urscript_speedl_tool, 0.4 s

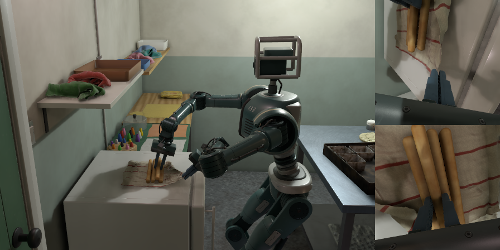R -137 734 1580, -26 97 -1, -96 -26 -3, 18. L -9 723 1455, -71 70 5, 70 72 -5, 2. Base. Camera 773, 0 32 95, 100 0 0

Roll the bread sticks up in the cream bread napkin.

speedl(in_tool([0.000, 0.001, -0.003, 0.06, 0.00, 0.00]), a=5) # right
rq_move(181) # right
speedl(in_tool([0.000, 0.000, 0.000, 0.00, 0.00, 0.00]), a=5) # left
rq_move(252) # left
set_base([0.000, 0.000, 0.000])
